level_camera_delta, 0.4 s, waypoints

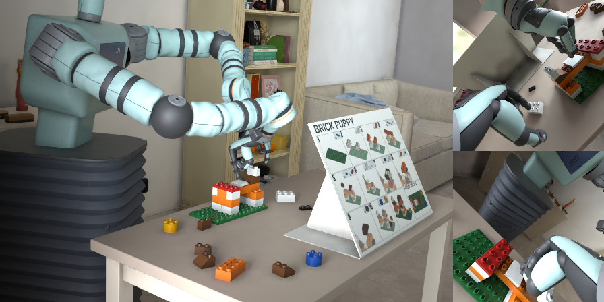R 50 374 1422, 1 100 1, -75 0 66, 0, tips 20 38 69, 14 42 105, 5 37 63. L 103 364 1562, 0 100 0, -76 0 65, 28, tips 13 -11 104, 12 -67 105, 5 -36 62. Base. Camera 467, 1 22 98, 100 -5 0

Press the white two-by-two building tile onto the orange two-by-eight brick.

R500510500t498499498i500499500m500500499 L500500500500500500501t500500500i500501500m500500500 B500500500
